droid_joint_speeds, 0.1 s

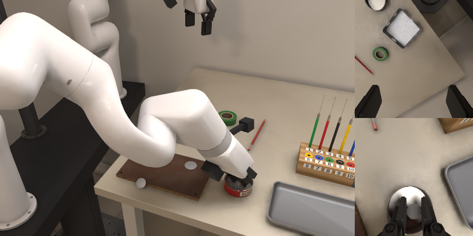R joints 135 -25 -125 122 -5 18 -55, 639 -214 45, 38 34 -86, 84 -51 17, 21. L joints 19 -8 2 100 1 87 -117, 463 164 270, 0 -1 -100, -66 75 -1, 89. Camera 635 -772 566, -21 81 -55, 97 24 -1

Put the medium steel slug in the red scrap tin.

[-0.01, -0.03, -0.01, 0.01, -0.02, -0.02, -0.01, 0.65, 0.00, 0.01, 0.00, -0.01, 0.00, 0.00, 0.00, 0.00]
